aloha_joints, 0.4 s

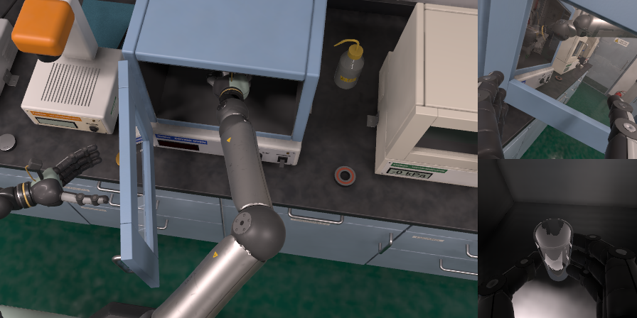R joints -55 142 34 83 -10 -6 -140, 833 -298 231, 85 17 -51, 20 -98 2, 34, tips 0 -27 145, 23 24 147, 0 24 146, -23 18 147. L joints 85 59 -99 141 6 -18 -172, 463 -38 280, 45 -89 -7, -83 -45 32, 126, tips 0 76 145, 23 -74 147, 0 -74 147, -23 -74 147. Torso joints 693. Camera 93 -435 1378, 39 6 -92, 15 -99 0
[1.489, 1.033, -1.731, 2.453, 0.106, -0.316, -3.009, 1.00, 0.000, 0.076, 0.145, 0.023, -0.074, 0.147, 0.000, -0.074, 0.147, -0.023, -0.074, 0.147, -0.964, 2.484, 0.587, 1.443, -0.182, -0.097, -2.452, 0.27, 0.000, -0.027, 0.145, 0.023, 0.024, 0.147, 0.000, 0.024, 0.146, -0.023, 0.018, 0.147, 0.693]

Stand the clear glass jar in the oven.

[1.489, 1.033, -1.731, 2.453, 0.106, -0.316, -3.009, 1.00, 0.000, 0.076, 0.145, 0.023, -0.074, 0.147, 0.000, -0.074, 0.147, -0.023, -0.074, 0.147, -0.964, 2.485, 0.586, 1.443, -0.182, -0.097, -2.452, 0.39, 0.000, -0.037, 0.145, 0.023, 0.032, 0.147, 0.000, 0.033, 0.146, -0.023, 0.028, 0.147, 0.693]
